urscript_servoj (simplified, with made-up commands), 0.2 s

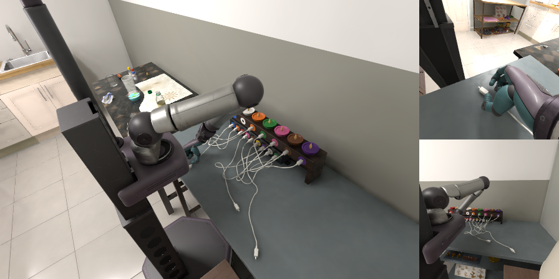R joints 28 77 44 119 141 -49 101, 205 93 18, -34 -30 -89, -66 75 0, 11, tips 18 28 106, 17 65 108, 7 44 74, -10 40 66, -21 40 59. Torso joints 776. Base. Camera -40 -634 801, 35 67 -65, 82 -55 -13
servoj([0.4962, 1.3465, 0.7646, 2.0731, 2.4645, -0.8529, 1.7710])
rq_move(226)
set_thumb([0.018, 0.028, 0.106])
set_index([0.017, 0.065, 0.108])
set_middle([0.007, 0.044, 0.074])
set_ring([-0.010, 0.040, 0.066])
set_little([-0.021, 0.040, 0.059])
set_torso([0.776])
set_base([0.000, 0.000, 0.0000])

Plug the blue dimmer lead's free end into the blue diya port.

servoj([0.5207, 1.3680, 0.7267, 2.0775, 2.4427, -0.8035, 1.7704])
set_base([0.000, 0.000, -0.0002])
